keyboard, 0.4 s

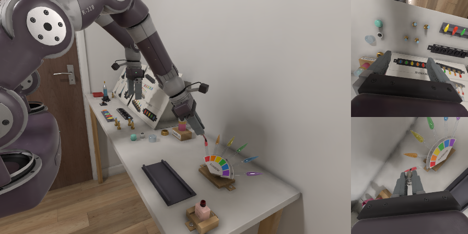R 94 264 632, 54 84 4, -16 16 -97, 17. L -187 215 910, 0 100 0, -50 0 87, 94. Base. Camera 1231, 1 33 94, 100 -4 0

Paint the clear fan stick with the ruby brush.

R> r4 w19 x5
